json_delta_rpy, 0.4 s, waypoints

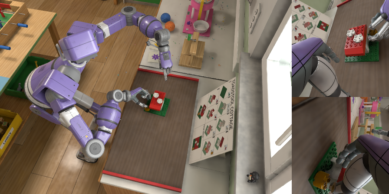R 475 22 59, 80 -5 -60, 4 100 -3, 42, tips 15 18 124, 24 76 125, 6 76 126, -10 40 67. L 530 199 130, 0 0 -100, -50 87 0, 56, tips 15 2 125, 15 -95 126, 7 -43 74, -10 -40 66. Base. Camera 664 -801 1290, -13 56 -81, 97 24 0

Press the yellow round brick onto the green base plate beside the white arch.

{"right": {"position": {"x": 3.7, "y": 7.8, "z": -10.6}, "thumb": {"thumb_x": -0.2, "thumb_y": -0.1, "thumb_z": 0.0}, "index": {"index_x": -0.1, "index_y": -0.2, "index_z": 0.0}, "middle": {"middle_x": 0.0, "middle_y": -0.1, "middle_z": 0.0}, "ring": {"ring_x": 0.0, "ring_y": 0.0, "ring_z": 0.1}}, "left": {"position": {"x": -0.4, "y": 0.1, "z": 0.2}, "grip": 0.58, "thumb": {"thumb_x": 0.3, "thumb_y": 0.0, "thumb_z": -0.2}, "index": {"index_x": -0.1, "index_y": 0.1, "index_z": 0.0}, "middle": {"middle_x": 0.0, "middle_y": 0.0, "middle_z": -0.8}, "ring": {"ring_x": 0.0, "ring_y": 0.0, "ring_z": 0.1}}}
